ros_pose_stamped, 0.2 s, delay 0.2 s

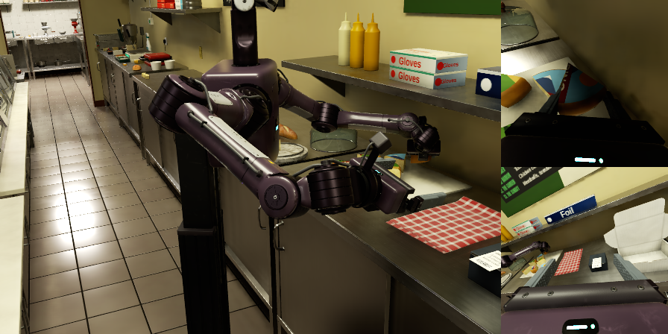R 424 -534 354, 72 67 -18, 62 -74 -27, 110. L 636 443 86, 11 83 -55, 99 -13 1, 75. Base. Camera 256 -1414 688, -13 94 -33, 99 13 -5
right_pose: {position: {x: 0.4240, y: -0.5337, z: 0.3537}, orientation: {x: -0.747, y: -0.178, z: -0.557, w: 0.315}}
right_gripper: {position: 0.1100}
left_pose: {position: {x: 0.6359, y: 0.4431, z: 0.0864}, orientation: {x: -0.659, y: -0.582, z: -0.360, w: 0.313}}
left_gripper: {position: 0.0752}
base: {forward: 0.0000, left: 0.0000, turn_left: 0.000}

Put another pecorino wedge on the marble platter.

right_pose: {position: {x: 0.4233, y: -0.5331, z: 0.3539}, orientation: {x: -0.748, y: -0.178, z: -0.557, w: 0.315}}
left_pose: {position: {x: 0.5612, y: 0.4814, z: 0.1091}, orientation: {x: -0.651, y: -0.592, z: -0.355, w: 0.317}}
left_gripper: {position: 0.0668}
